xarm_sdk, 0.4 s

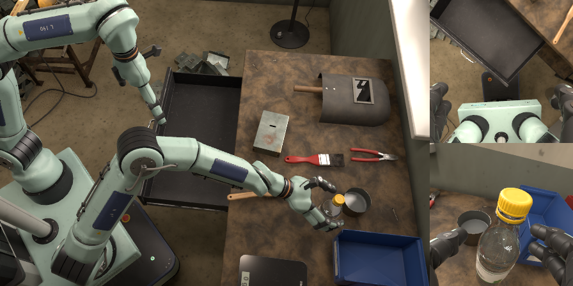R 748 -557 1043, 58 -65 -49, -68 -72 14, 94, tips 0 -63 177, 15 53 178, -15 54 178. L 449 -30 1315, 0 0 -100, 0 -100 0, 152, tips 0 92 177, 15 -91 178, -15 -91 178. Camera 284 -605 2083, 27 39 -88, 79 -61 -3
right.set_servo_cartesian([747.8, -557.4, 1043.3, 163.8, -59.5, -29.5])
right.set_gripper_position(527)
right.move_thumb(0.0, -63.2, 177.0)
right.move_index(15.2, 53.0, 178.1)
right.move_middle(-15.2, 54.4, 178.3)
left.set_servo_cartesian([449.1, -29.7, 1315.2, 180.0, 0.0, 0.0])
left.set_gripper_position(850)
left.move_thumb(0.0, 92.1, 176.5)
left.move_index(15.2, -90.6, 178.0)
left.move_middle(-15.2, -90.6, 178.0)

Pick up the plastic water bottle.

right.set_servo_cartesian([745.7, -551.1, 1002.8, 169.8, -72.9, -42.4])
right.set_gripper_position(464)
right.move_thumb(0.0, -60.0, 177.0)
right.move_index(15.2, 49.0, 178.1)
right.move_middle(-15.2, 50.0, 178.3)
left.set_servo_cartesian([449.2, -29.2, 1315.3, 180.0, 0.0, 0.0])
